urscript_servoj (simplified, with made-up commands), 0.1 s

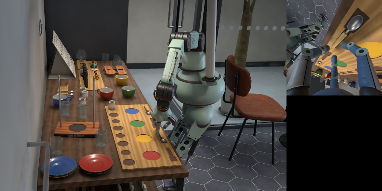R joints -67 71 51 -13 80 65, 233 522 53, -2 -42 -91, 99 13 -8, 35, tips 0 -23 146, 29 15 150, -19 11 147. Torso joints 304. Base. Camera 472 2054 834, -9 -92 -37, -100 7 5
servoj([-1.1751, 1.2378, 0.8940, -0.2294, 1.3942, 1.1359])
rq_move(192)
set_thumb([0.000, -0.023, 0.146])
set_index([0.029, 0.015, 0.150])
set_middle([-0.019, 0.011, 0.147])
set_torso([0.304])
set_base([0.000, 0.000, 0.0000])

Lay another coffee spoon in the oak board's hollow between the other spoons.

servoj([-1.1771, 1.2150, 0.9007, -0.2275, 1.4124, 1.1334])
rq_move(200)
set_index([0.021, 0.012, 0.147])
set_base([0.000, 0.000, -0.0001])
